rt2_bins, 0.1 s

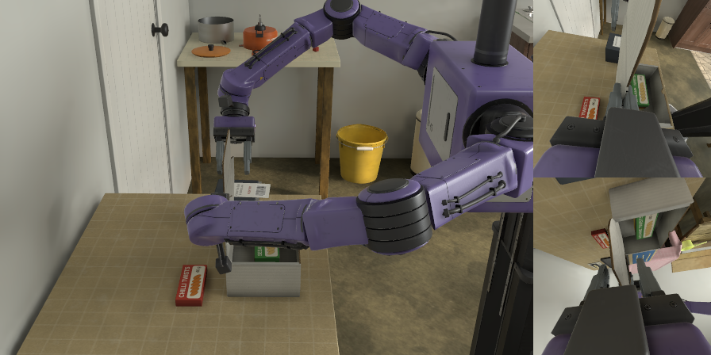R 562 -104 196, 0 70 -71, -100 0 0, 51. L 562 90 184, -5 -88 -47, -100 5 0, 7. Base. Camera 452 1152 816, 2 -89 -46, -100 -2 0

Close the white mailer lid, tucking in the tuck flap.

0 120 122 127 128 128 128 115 128 128 128 128 128 128 254 128 128 128
